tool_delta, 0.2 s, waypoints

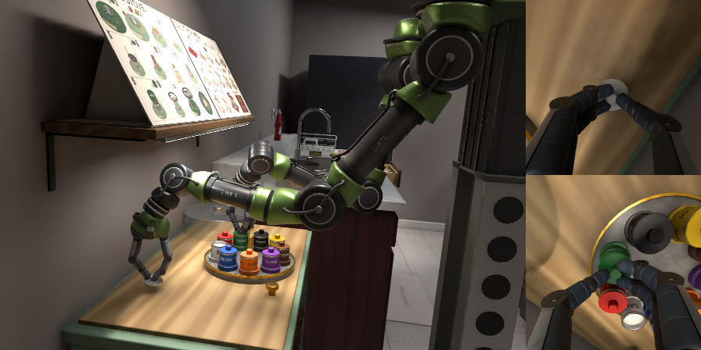R -49 382 1195, 1 100 0, 75 -1 -66, 8, tips 0 -14 143, 12 13 145, -12 10 145. L -245 422 925, 7 99 -11, -98 5 -16, 4, tips 0 12 145, 12 -9 146, -12 -10 147. Base. Camera 477, 1 18 98, 100 -5 0

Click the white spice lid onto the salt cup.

R502498486500499500523t500484501i500515501m500518501 L485475464500500499496t500490496i500506498m500510496 B500500500
